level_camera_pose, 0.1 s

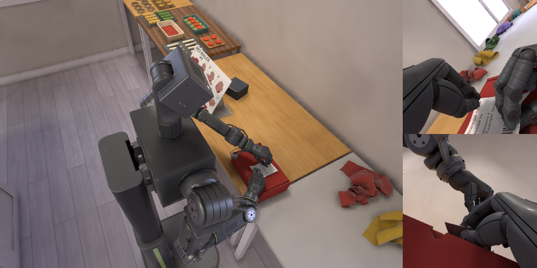R 261 969 586, 27 36 89, 29 -91 28, 0, tips 13 36 104, 20 45 105, 6 45 106, -9 36 47, -18 35 43. L 307 935 603, 46 87 -20, -79 50 35, 0, tips 12 -33 103, 18 -40 105, 4 -40 105, -10 -42 102, -23 -44 92. Base. Camera 1884, 1 77 64, 100 -1 0
R565742396527536589529409528000t500500500i500500500m500500500r500500500l500500500 L577734401546587480421550535000t500500500i500500500m500500500r500500500l500500500 B500500500

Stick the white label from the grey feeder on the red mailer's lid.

R565742396527536589529408528000t501509497i498495499m499492496r500499500 L577741401t501496499m499500499r500499500
